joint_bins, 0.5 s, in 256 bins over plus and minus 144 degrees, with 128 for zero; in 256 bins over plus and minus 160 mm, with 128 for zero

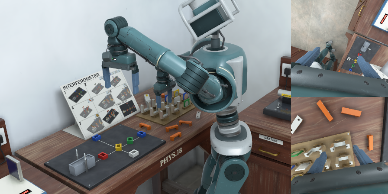R joints -7 77 -7 135 -109 90 -100, 285 -332 958, -1 0 -100, 58 82 0, 78. L joints 160 61 -127 94 -58 115 -89, 360 378 1329, 0 1 -100, 89 -46 0, 110. Torso joints 475. Base. Camera 90 1652 1824, 14 -91 -38, -99 -12 -7

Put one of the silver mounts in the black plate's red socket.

128 124 122 125 121 125 126 181 128 128 128 128 128 128 128 255 128 128 128 128
